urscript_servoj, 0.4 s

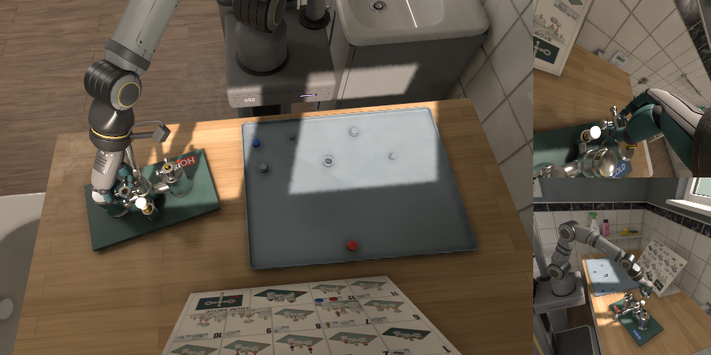R joints 31 17 -5 98 5 27 -4, 481 -288 1007, 0 0 -100, 82 -58 0, 9, tips 13 25 104, 12 56 105, 6 38 53. Torso joints 538. Base. Camera 747 -16 1600, -42 0 -91, 7 100 -3
servoj([0.5490, 0.3014, -0.0914, 1.7183, 0.0786, 0.4783, -0.0692])
rq_move(227)
set_thumb([0.013, 0.025, 0.104])
set_index([0.012, 0.056, 0.105])
set_middle([0.006, 0.038, 0.053])
set_torso([0.538])
set_base([0.000, 0.000, 0.0000])

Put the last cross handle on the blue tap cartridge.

servoj([0.8202, 0.3919, -0.0059, 1.5225, 0.3006, 0.6233, -0.4739])
rq_move(255)
set_thumb([0.014, 0.040, 0.099])
set_index([0.015, 0.042, 0.100])
set_base([0.000, 0.000, -0.0001])
